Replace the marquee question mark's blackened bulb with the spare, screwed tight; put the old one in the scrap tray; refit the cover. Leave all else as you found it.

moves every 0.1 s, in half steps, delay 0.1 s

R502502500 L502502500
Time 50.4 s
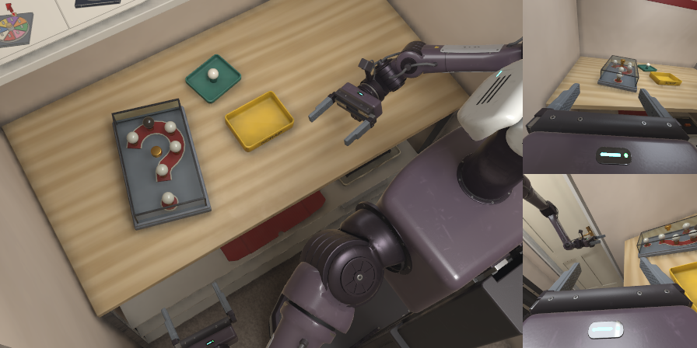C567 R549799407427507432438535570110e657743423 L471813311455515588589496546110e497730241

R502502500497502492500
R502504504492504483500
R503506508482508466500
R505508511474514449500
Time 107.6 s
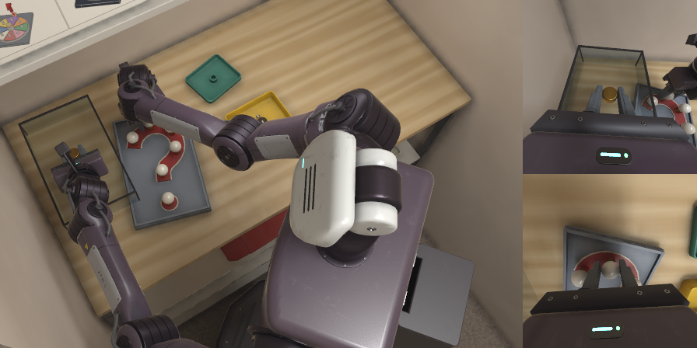C567 R436841431500600500584500555040e498759378 L398810396462558572588500547027e460757278

hold
hold
hold
hold
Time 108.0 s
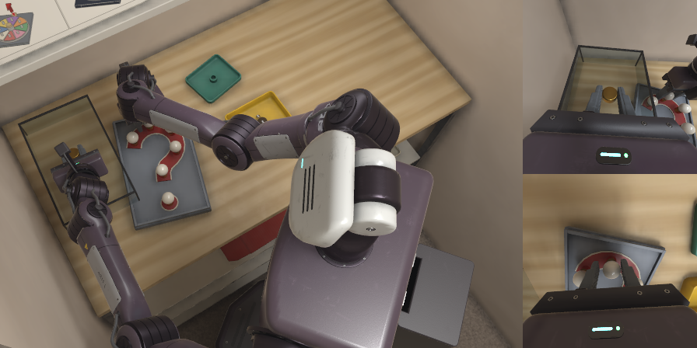C567 R436840431500600500584500554040e498759378 L398810396462558572588500547027e460757278

hold
hold
hold
R504500500
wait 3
R504498498500474500500
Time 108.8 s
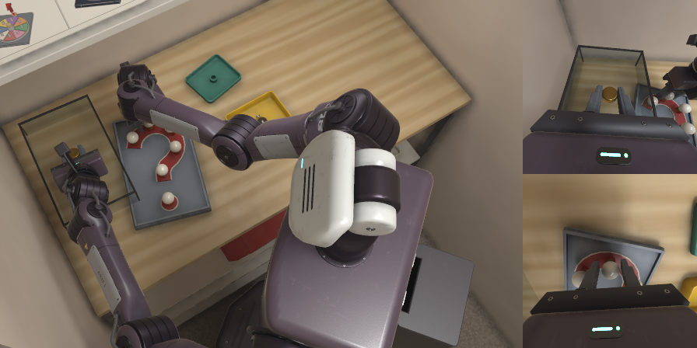C567 R436841431500600500584500554040e498759378 L398810396462558572588500547027e460757278

R504498498500444500500
R502500498500418502500
R502502498500402502500
R502500498500396500500
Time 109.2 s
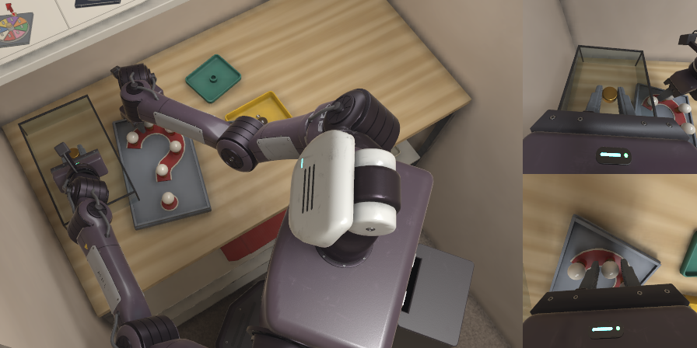C567 R436840431500600500549500587040e503763378 L398810396462558572588500547027e460757278

R502500498500394500500
R502500498500394500500
R504500498500396500500
R502500500498396502500
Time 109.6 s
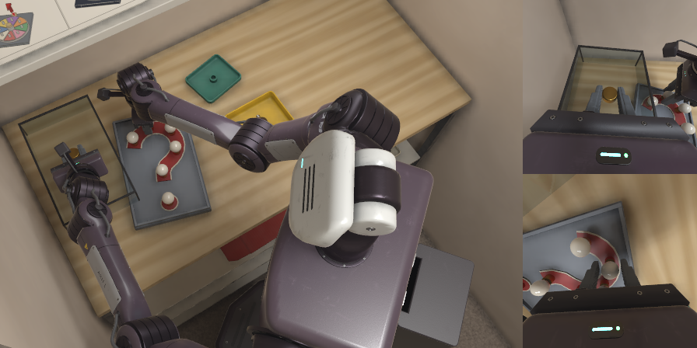C567 R436841431501600500480500598040e507766380 L398810396462558572588500547027e460757278

R502500498498396500500
R502498500500396500500
R502500498500396500500
R502502498498394500500
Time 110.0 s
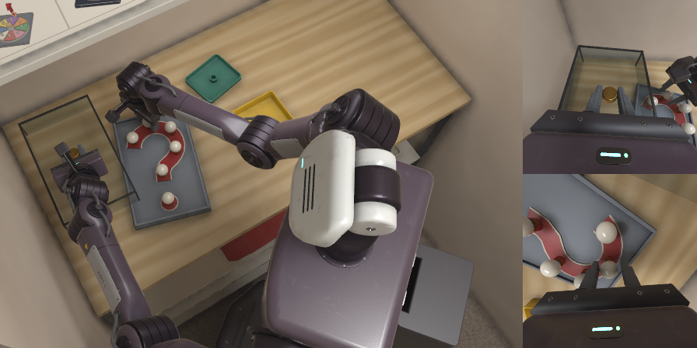C567 R436840431501600500411500545040e511767384 L398810396462558572588500547027e460757278

R502500498498394500500
R502500498498396502500e503490530
R502500498500396502500
R504500500500396500500
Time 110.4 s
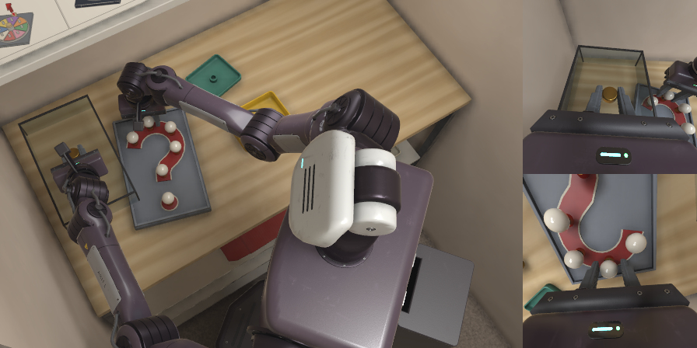C567 R436841431500600500403500475040e512767387 L398810396462558572588500547027e460757278

R502500498498396500500
R502498498498396500500
R502498498500396500500
R502500498500396500500
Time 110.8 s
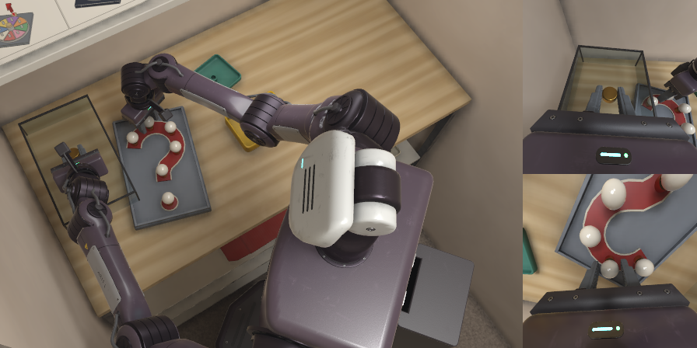C567 R436840431500600500451500413040e512763394 L398810396462558572588500547027e460757278

R502500498500396500500
R502498500500396500500
R502498498500394500500
R502498498500394500500
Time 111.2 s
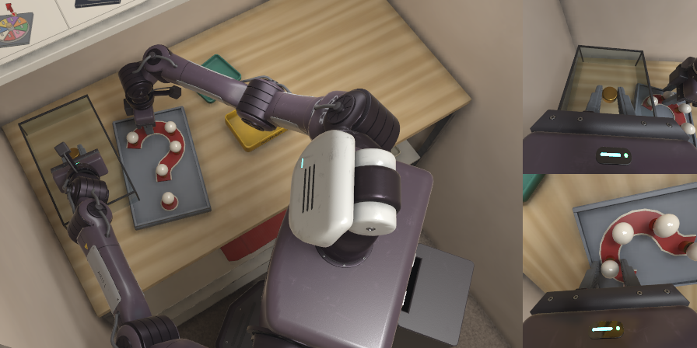C567 R436841431500600500529500404040e509757400 L398810396462558572588500547027e460757278

R504500498500396500500
R502500498500396500500
R502500498500394500500
R502498498500394500500
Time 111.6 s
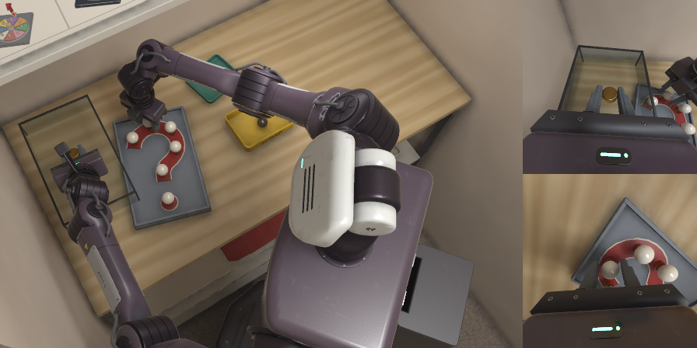C567 R436841431500600500590500456040e507752403 L398810396462558572588500547027e460757278

R504498498500394500500
R502498498500396500500
R502500496500398500486
R502500496500412500500
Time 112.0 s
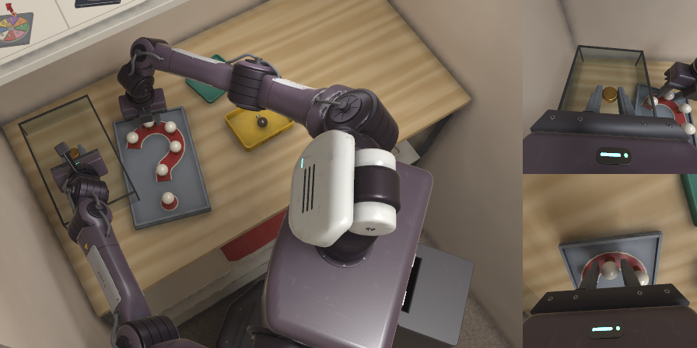C567 R436841431500600500594500534040e504747405 L398810396462558572588500547027e460757278

R502498498500434500500
R504498498500464500500
R504498498500488500500
R504500498
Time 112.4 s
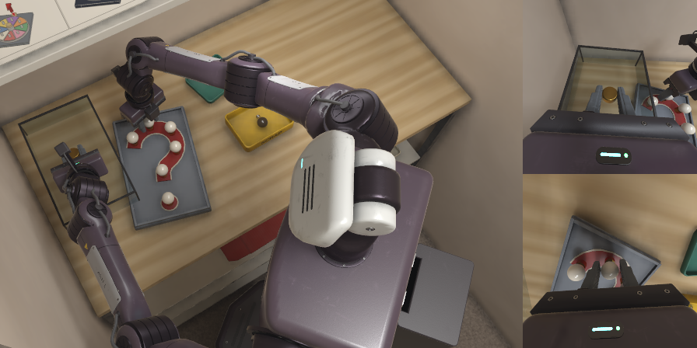C567 R436840431500600500565500576030e502745405 L398810396462558572588500547027e460757278

hold
hold
hold
R504500498500528500500
R502500498500558500500
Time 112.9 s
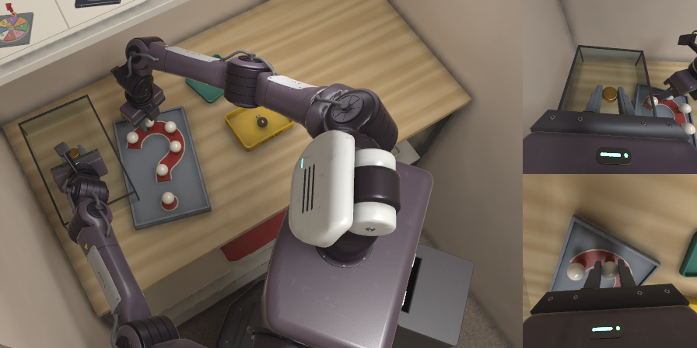C567 R436840431500600500567500574030e502745405 L398810396462558572588500547027e460757278

R502500496500580502500
R502500496500596502500
R502500496500604500500
R502500496500606500500
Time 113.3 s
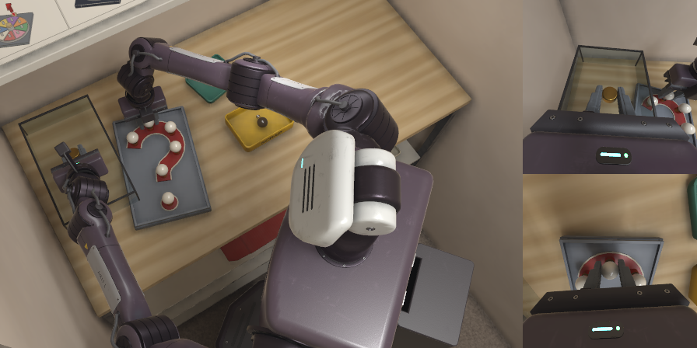C567 R436841431500600500596500528030e504747405 L398810396462558572588500547027e460757278

R502500496500606502500e513522490
R500500496500606502500
R500500496500606500500
R498500496500606500500
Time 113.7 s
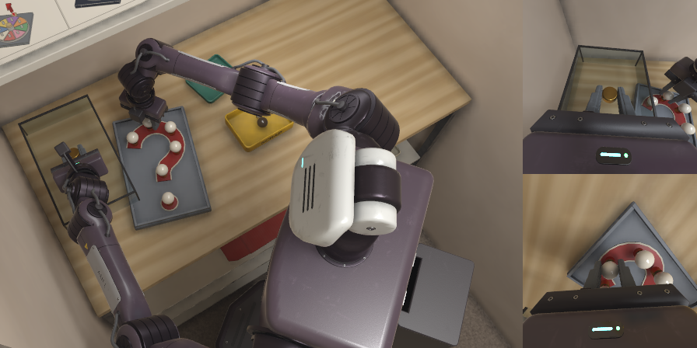C567 R437841431500600500586500450030e507752403 L398810396462558572588500547027e460757278

R498500496502606502500
R498500496502606502500
R498500498500606502500
R496500498500606502500
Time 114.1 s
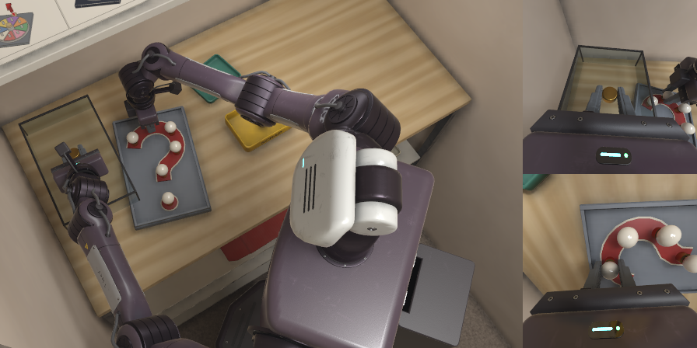C567 R437841431501600500523500403030e509756400 L398810396462558572588500547027e460757278

R496500498502606502500
R496500498502606502500
R496500500500606502500
R496500500502606502500
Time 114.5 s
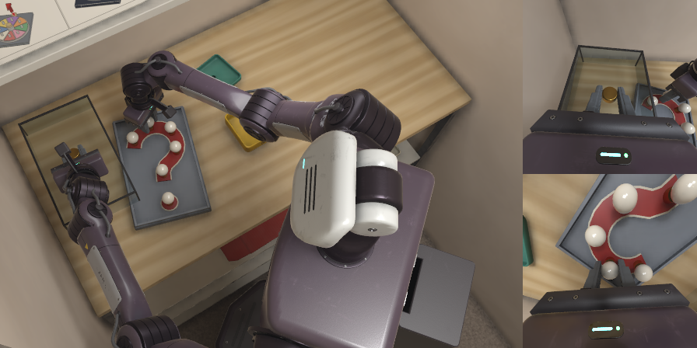C567 R437841431500600500437500422030e512763392 L398810396462558572588500547027e460756278

R496500500502606500500
R498500502500606502500
R498500502502606502500
R498500502502606500500
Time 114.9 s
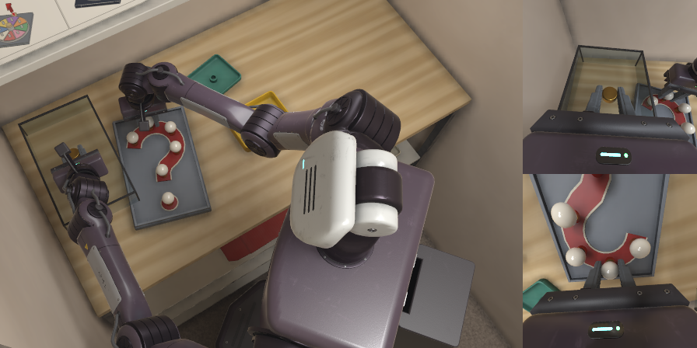C567 R436841430500600500402500482030e512766387 L398810396462558572588500547027e460756278

R498500502500606502500
R500500502500606502500
R500500502502606500500
R500500502502604500500
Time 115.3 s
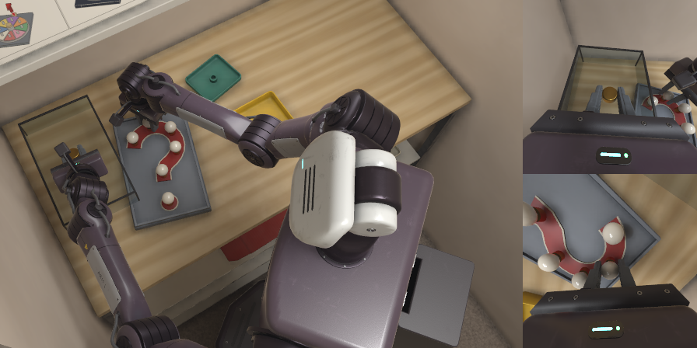C567 R436841430500600499420501559030e511767383 L398810396462558572588500547027e460757278

R502500500502604502500
R502500500500606502500e479490490
R502500500500604500500
R502500500502604500500
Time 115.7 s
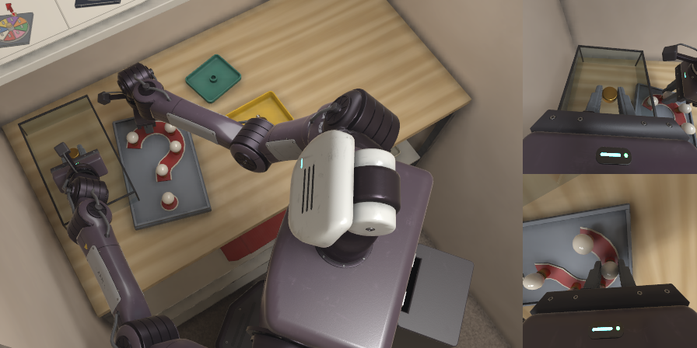C567 R436841431500600499498501600030e505765379 L398810396462558572588500547027e460757278

R502500500500606500500
R502500498500602500510e471478495
R504500498502586500500
R502500498500566500500
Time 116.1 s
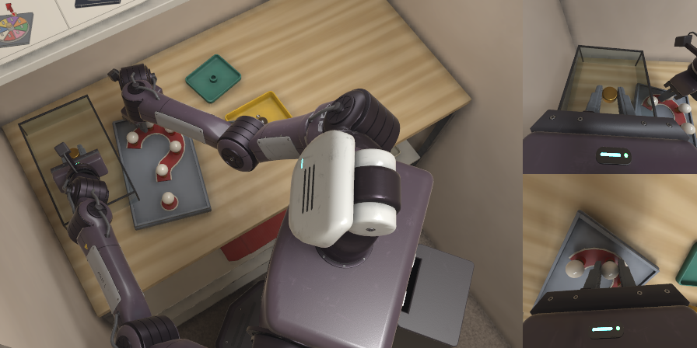C567 R436841431500600500569500572030e499761378 L398810396462558572588500547027e460757278

R502500496500536500500
hold
hold
R504500500500500500500
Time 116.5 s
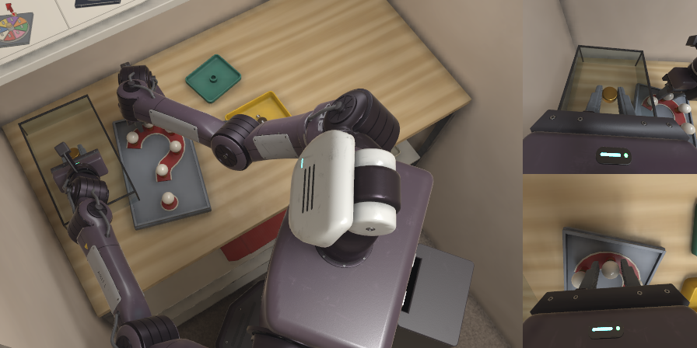C567 R436841431500600500584500554040e498759378 L398810396462558572588500547027e460757278

hold
R502500498
hold
hold
hold
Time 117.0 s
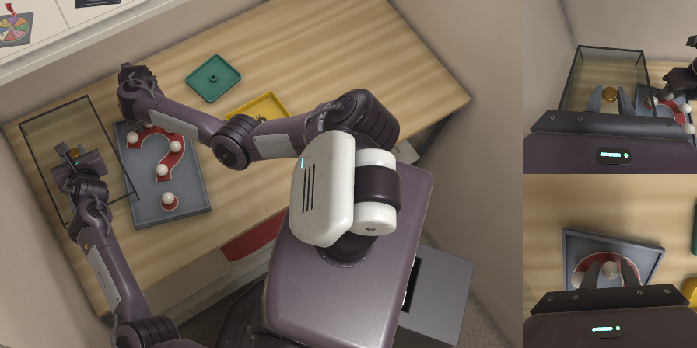C567 R436841431500600500584500554040e497759378 L398810396462558572588500547027e460757278

R502500498500472500500
R502500498500442500500
R504500500500420500500
R502498500500404502500
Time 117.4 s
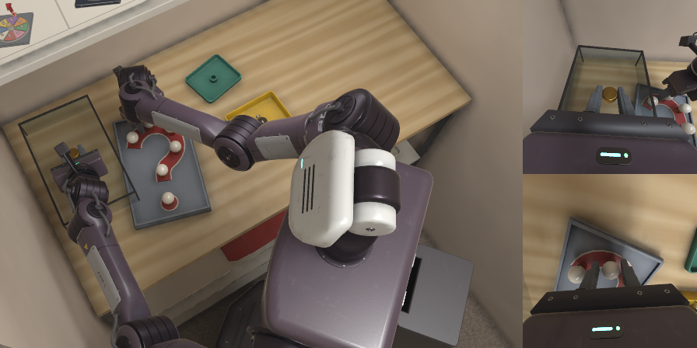C567 R436841431500600500565500576040e499760378 L398810396462558572588500547027e460757278

R504500498500396502500
R504500498500394500500
R502500498500394500500
R502500498500396500500
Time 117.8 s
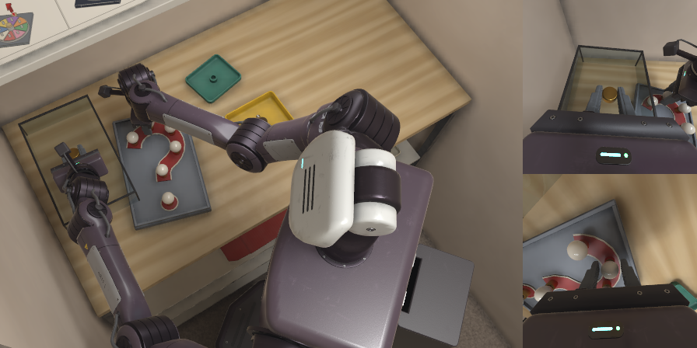C567 R436841431501600500490500600040e505765379 L398810396462558572588500547027e460757278

R504500500500396500500
R502500498498394502500
R502502498498396500500
R500500500500396500500
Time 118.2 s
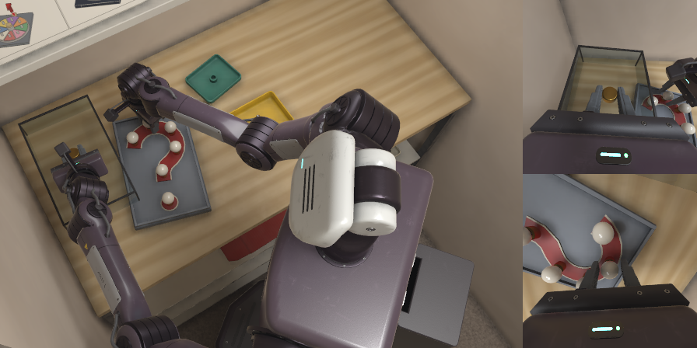C567 R436841431501600500415500553040e510767382 L398810396462558572588500547027e460757278

R502500498500396500500
R502500498498396500500
R502500498498396500500e501488530
R502498500498394502500
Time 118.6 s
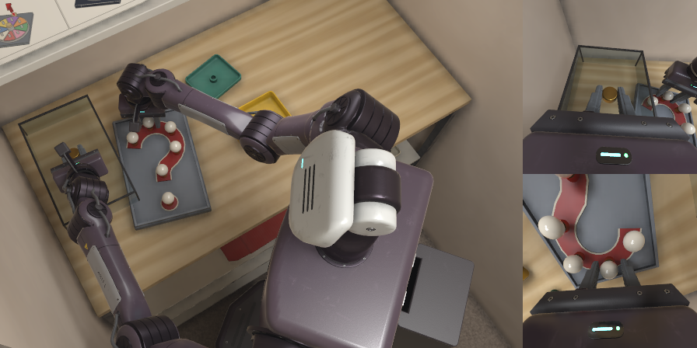C567 R436841431500600501403501476040e512766387 L398810396462558572588500547027e460757278

R504500498498394500500
R502500498500396500500
R502500498500396500500
R502498498498396500500
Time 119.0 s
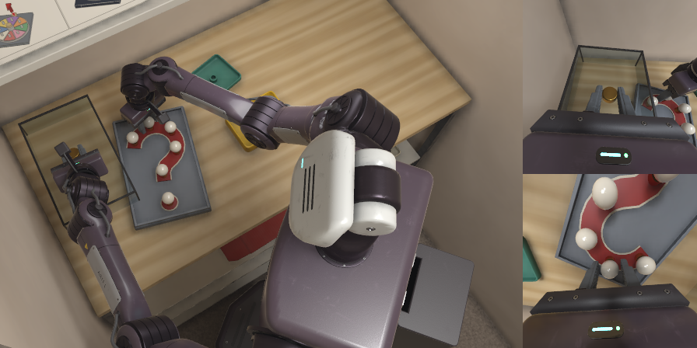C567 R436841431500600501451501413040e512763394 L398810396462558572588500547027e460757278

R502498498498396500500
R502498498500396500500
R502500498500396500500
R502500498500396500500
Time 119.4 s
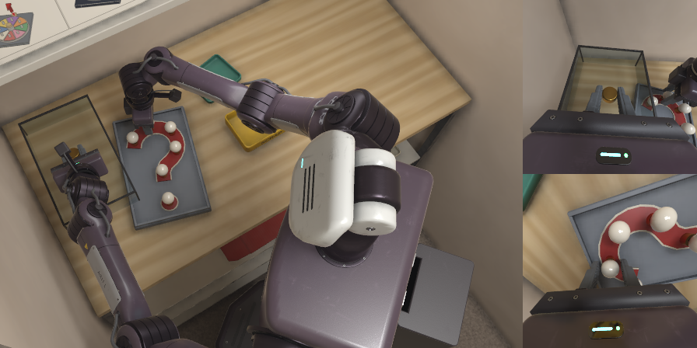C567 R436841431500600500520500402040e510759398 L398810396462558572588500547027e460757278

R504498500500396500500
R504498498500394500500
R502498498500394500500
R502500496500396500500
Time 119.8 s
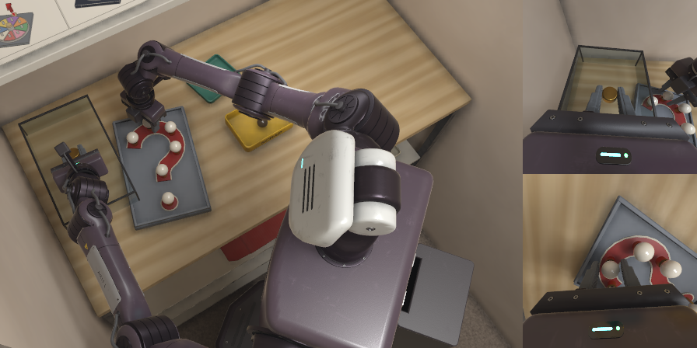C567 R436841431500600500585500447040e507753402 L398810396462558572588500547027e460757278

R502500498500396500500
R502500498500394500500
R502498498500394500500
R504498498500398500486
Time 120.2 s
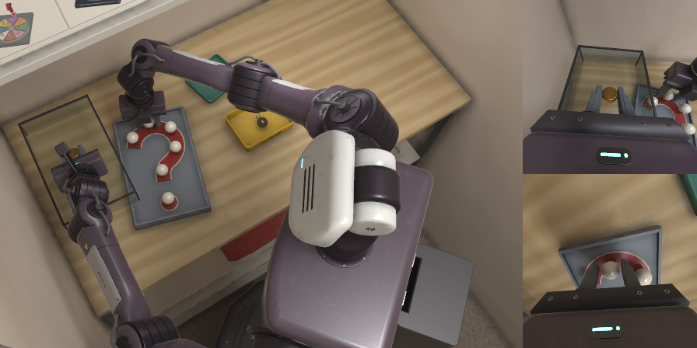C567 R436841431500600500594500534040e504748405 L398810396462558572588500547027e460757278

R502498498500414500500
R502500498500434500500
R502500496500462500500
hold
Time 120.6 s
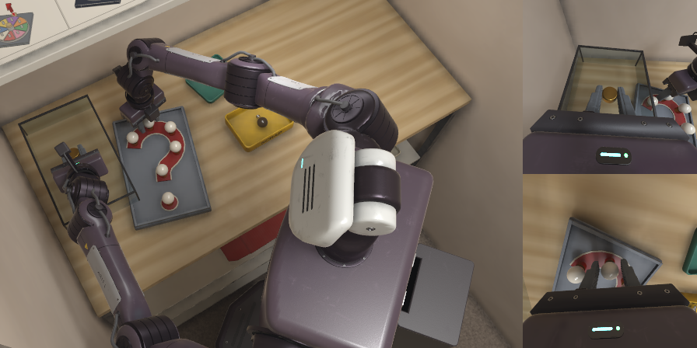C567 R436841431500600500567500575037e502745405 L398810396462558572588500547027e460757278

hold
hold
hold
R504498498500500500495
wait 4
R504498496
hold
hold
R504498496500526500500
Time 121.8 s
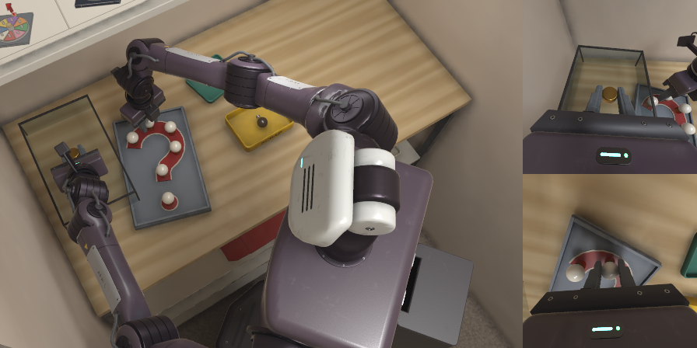C567 R436841431500600500565500576029e502745405 L398810396462558572588500547027e460757278

R504498496500556500500
R504498496500582500500
R504498496500598502500
R504498496500604502500
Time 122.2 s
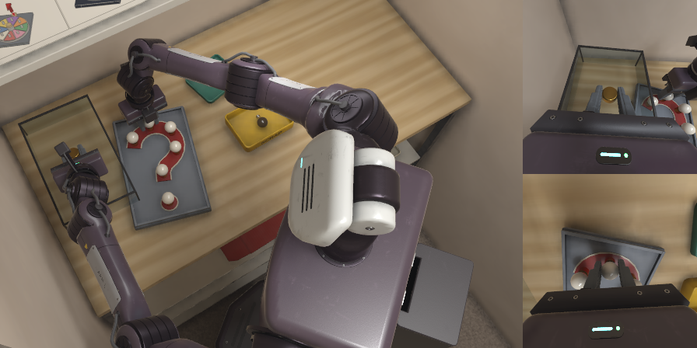C567 R436841431500600500593500537029e504748405 L398810396462558572588500547027e460757278

R502498496500606500500
R501498494500606500500
R499498494500604502500e513522488
R500498496500604502500
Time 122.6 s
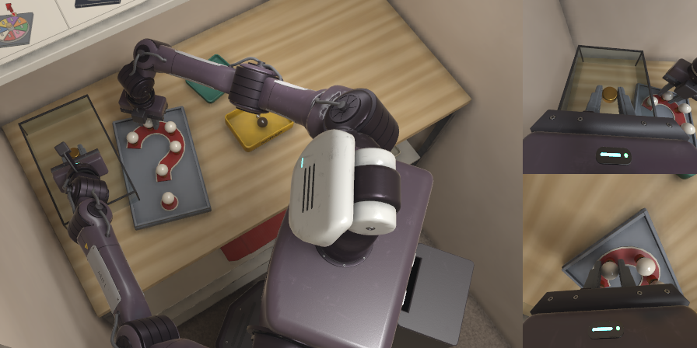C567 R436842431500600500595500467029e505750404 L398810396462558572588500547027e460757278

R500498496500606502500
R500498496500606500500
R498498496500606500500
R498498496502606502500
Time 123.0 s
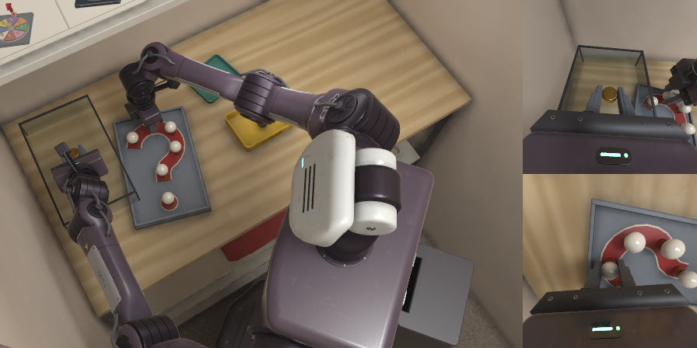C567 R437842431501600500533499406029e509757400 L398810396462558572588500547027e460757278

R498498496502606502500
R498498498500606502500
R496498498502606502500
R498498500502606500500
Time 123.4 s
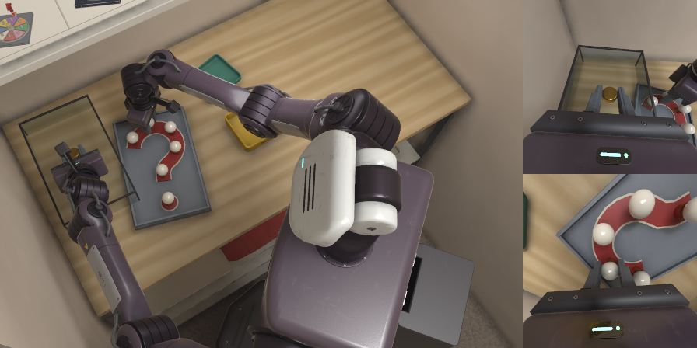C567 R437842431500600500454500411029e512763394 L398810396462558572588500547027e460757278

R498498500500606500500
R498498500502606500500
R498498500502606502500
R498498502502606502500
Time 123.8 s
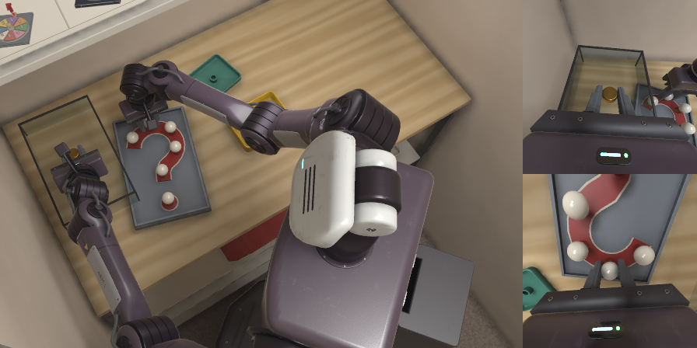C567 R436842430500600500404500472029e512767387 L398810396462558572588500547027e460757278

R500498502502606500500
R500498502500606500500
R500498502500606500500
R502498500502606500500
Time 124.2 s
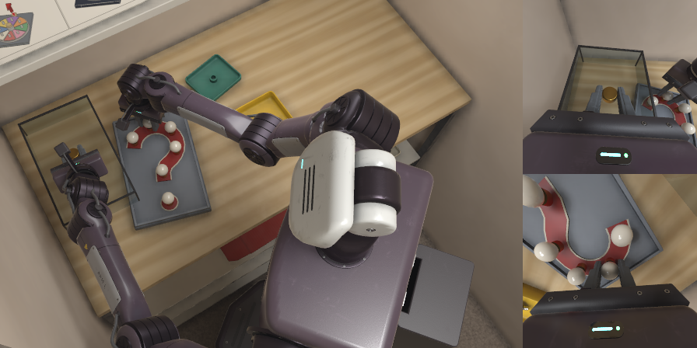C567 R436842430500600499414501551029e510767382 L398810396462558572588500547027e460757278

R502498500502606500500
R502498500500604500500
R502498500500604502500e479488492
R504498500502606502500
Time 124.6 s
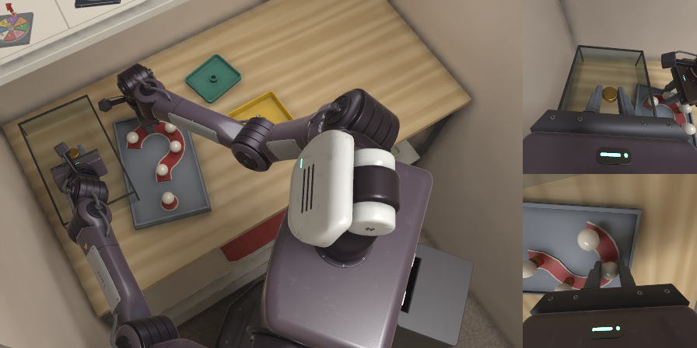C567 R436842431501600500468501595029e507766380 L398810396462558572588500547027e460757278

R504498500500606500500
R504498498500606500500
R504498498502602500500
R502498498500588500500e472478499
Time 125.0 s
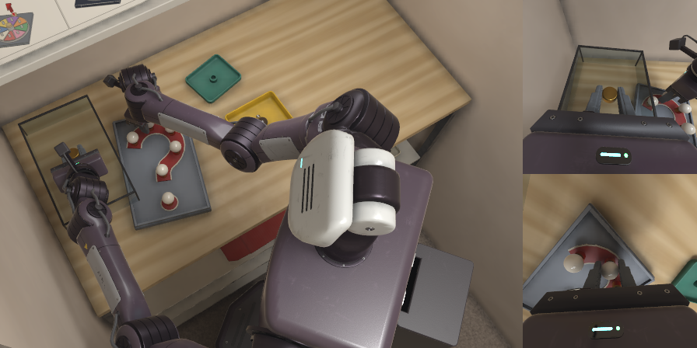C567 R436842431500600500554501584031e500761378 L398810396462558572588500547027e460757278

R502500498500570500500
R502500498500540498500
R504500496500514498500
R504500496500504500500
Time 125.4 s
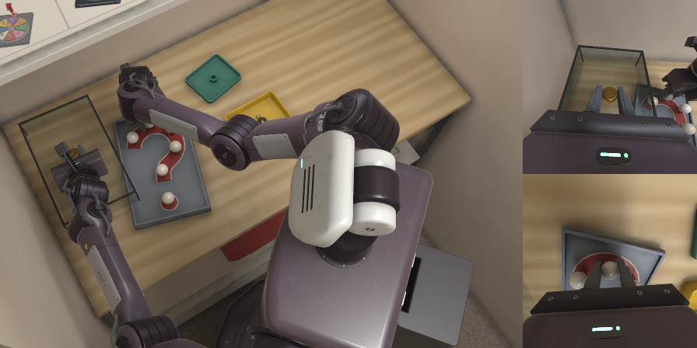C567 R436842431500600500583500555030e497759378 L398810396462558572588500547027e460757278

hold
R502500496500502500515
hold
hold
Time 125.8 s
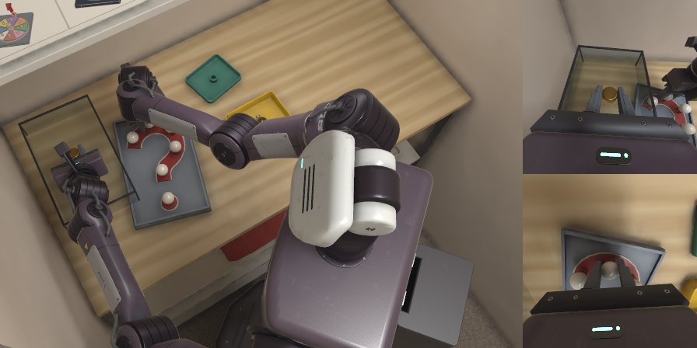C567 R436842431500600500584500555030e497758378 L398810396462558572588500547027e460757278

hold
hold
hold
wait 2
R502498498
